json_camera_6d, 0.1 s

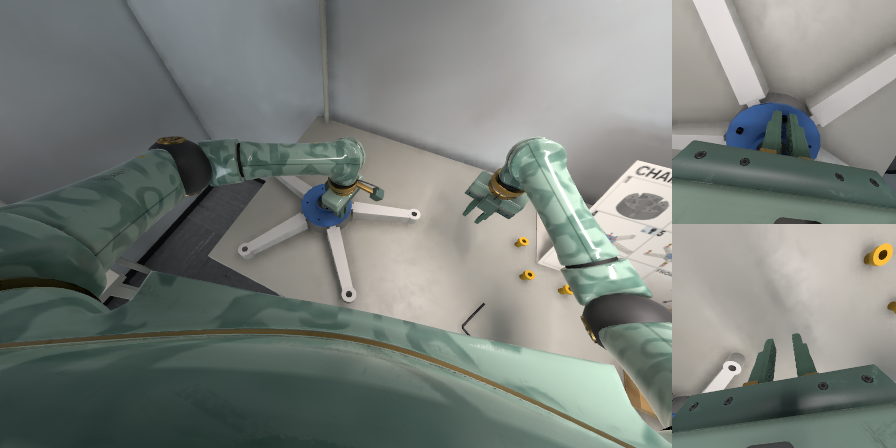R 371 -24 605, 0 46 89, 74 59 -31, 24. L 17 -35 639, 0 47 88, -59 71 -38, 9. Base. Camera 617, 0 -46 -89
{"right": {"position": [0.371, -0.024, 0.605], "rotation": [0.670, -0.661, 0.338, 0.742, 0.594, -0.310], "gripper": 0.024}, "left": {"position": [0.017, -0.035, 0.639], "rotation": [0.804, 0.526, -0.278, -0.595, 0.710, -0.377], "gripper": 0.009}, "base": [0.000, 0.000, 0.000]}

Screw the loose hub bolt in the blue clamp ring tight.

{"right": {"position": [0.371, -0.024, 0.605], "rotation": [0.670, -0.661, 0.338, 0.742, 0.594, -0.310], "gripper": 0.024}, "left": {"position": [0.017, -0.035, 0.639], "rotation": [0.656, 0.668, -0.352, -0.755, 0.579, -0.309], "gripper": 0.000}, "base": [0.000, 0.000, -0.001]}
